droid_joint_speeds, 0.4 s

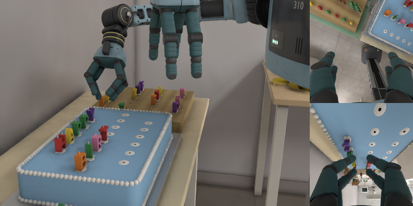R joints 76 59 -79 101 -80 58 60, 536 -157 1021, 24 54 -81, -92 40 0, 22, tips 18 -19 131, 19 19 131, -19 19 131, -19 -19 131. L joints 130 50 -109 100 -64 98 -42, 452 224 1185, 0 0 -100, 0 -100 0, 112, tips 19 66 131, 19 -66 131, -19 -66 131, -19 66 131. Torso joints 747. Base. Camera 603 815 1314, -19 -93 -31, -98 20 1

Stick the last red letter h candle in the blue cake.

[-0.15, 0.46, 0.13, -0.15, 0.38, 0.16, -0.67, 0.80, 0.000, 0.000, 0.000, 0.000, 0.000, 0.000, 0.000, 0.000, 0.000, 0.000, 0.000, 0.000, 0.00, 0.00, 0.00, 0.00, 0.00, 0.00, 0.00, 0.00, 0.000, 0.000, 0.000, 0.000, 0.000, 0.000, 0.000, 0.000, 0.000, 0.000, 0.000, 0.000, 0.000, 0.000, 0.000, 0.000]
